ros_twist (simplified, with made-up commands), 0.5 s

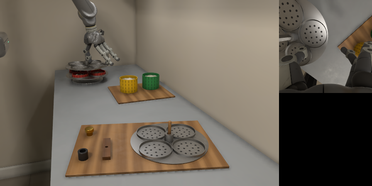R 598 249 147, 17 12 -98, 60 -80 1, 103, tips 0 -64 176, 30 120 161, 0 62 178, -30 119 162. Base. Camera 277 -1125 434, 37 87 -33, 92 -39 -1

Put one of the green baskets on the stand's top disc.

twist: {linear: {x: 0.186, y: -0.146, z: -0.007}, angular: {x: -0.01, y: 0.03, z: -0.33}}
gripper: {position: 0.104}
thumb: {thumb_x: 0.000, thumb_y: 0.000, thumb_z: 0.000}
index: {index_x: 0.000, index_y: 0.003, index_z: -0.001}
middle: {middle_x: 0.000, middle_y: 0.000, middle_z: 0.000}
ring: {ring_x: 0.000, ring_y: 0.008, ring_z: -0.007}
cmd_vel: {linear: {x: 0.000, y: 0.000}, angular: {z: 0.000}}
